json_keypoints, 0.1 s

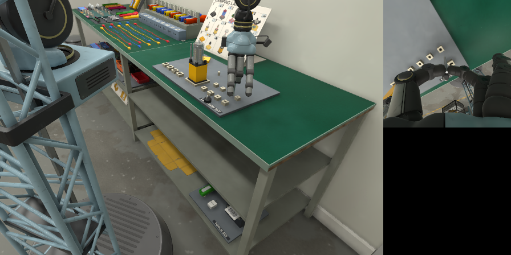R 484 -394 904, -7 -2 -100, -95 -31 7, 2, tips 0 -15 157, 30 108 169, 0 10 159, -30 108 169. Camera -335 -523 1288, 75 27 -60, 36 -93 2
{"arm": {"points": [491.7, -391.3, 1023.8, 494.0, -390.6, 903.3, 473.6, -397.3, 904.8], "thumb": [0.0, -14.7, 157.0], "index": [30.3, 108.4, 169.5], "middle": [0.0, 10.1, 159.4], "ring": [-30.3, 108.4, 169.1]}}

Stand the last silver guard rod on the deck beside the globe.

{"arm": {"points": [491.9, -391.6, 1023.2, 493.3, -391.0, 902.8, 474.4, -397.3, 904.2], "thumb": [0.0, -9.1, 154.3], "index": [30.3, 101.1, 173.4], "middle": [0.0, 0.6, 154.6], "ring": [-30.3, 100.5, 174.0]}}
